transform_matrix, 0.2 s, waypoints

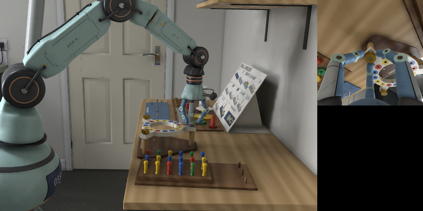R 514 230 107, 0 0 -100, -97 -25 0, 35, tips 0 -25 146, 22 12 146, -23 13 146. Base. Camera 350 -990 485, 2 97 -25, 100 -2 2
matrix: 0.246 -0.969 0.001 0.514 -0.969 -0.246 0.003 0.230 -0.003 -0.002 -1.000 0.107; gripper: 0.035; thumb: 0.000 -0.025 0.146; index: 0.022 0.012 0.146; middle: -0.023 0.013 0.146
base: 0.000 0.000 0.000

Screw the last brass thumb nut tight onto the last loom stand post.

matrix: 0.244 -0.970 0.001 0.514 -0.970 -0.244 0.003 0.230 -0.003 -0.002 -1.000 0.106; gripper: 0.028; thumb: 0.000 -0.021 0.146; index: 0.019 0.011 0.146; middle: -0.019 0.011 0.146
